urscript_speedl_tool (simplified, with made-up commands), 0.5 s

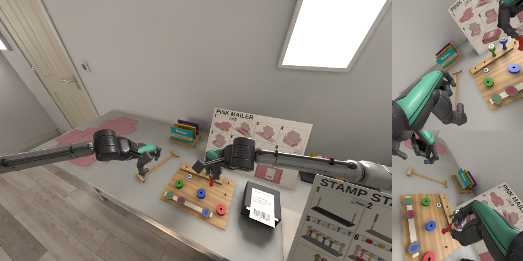R 57 417 313, 0 100 1, -31 -1 95, 14, tips 15 31 124, 24 58 126, 6 61 125, -10 43 56, -22 42 51. L -177 418 347, 0 100 1, -37 1 -93, 28, tips 16 -17 106, 16 -77 108, 7 -43 74, -10 -40 66, -21 -39 60. Base. Head 9 31. Camera 571, -1 58 81, 100 1 0

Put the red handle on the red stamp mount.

right: speedl(in_tool([-0.021, -0.128, -0.023, 0.00, -0.01, -0.02]), a=5)
right: rq_move(254)
right: set_thumb([0.000, 0.000, 0.000])
right: set_index([0.000, 0.000, 0.000])
right: set_middle([0.000, 0.000, 0.000])
right: set_ring([0.000, 0.000, 0.000])
right: set_little([0.000, 0.000, 0.000])
left: speedl(in_tool([0.000, 0.000, 0.000, 0.00, 0.00, 0.00]), a=5)
left: rq_move(180)
left: set_thumb([0.000, 0.000, 0.000])
left: set_index([0.000, 0.000, 0.000])
left: set_middle([0.000, 0.000, 0.000])
left: set_ring([0.000, 0.000, 0.000])
left: set_little([0.000, 0.000, 0.000])
set_base([0.000, 0.000, 0.000])
set_head([0.00, 0.00])
